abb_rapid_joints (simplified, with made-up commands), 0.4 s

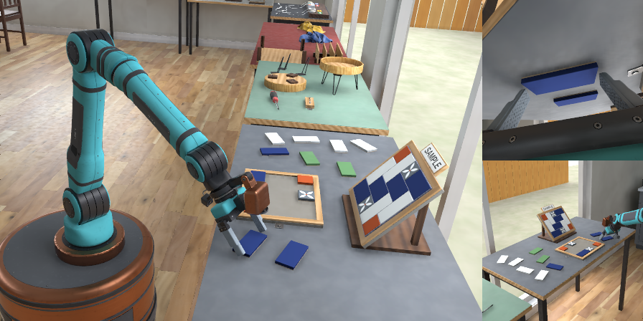R joints 40 7 106 18 31 -28, 680 -472 21, 56 -25 -79, 42 91 0, 109. Camera 684 -1448 710, -4 90 -44, 100 7 6
MoveAbsJ [40.0,7.4,105.7,18.4,31.3,-28.1], v10, fine, tool0;
g_MoveTo 109.4;

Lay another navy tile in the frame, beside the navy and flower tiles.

MoveAbsJ [39.9,7.4,105.6,18.3,31.5,-27.9], v10, fine, tool0;
g_MoveTo 89.4;
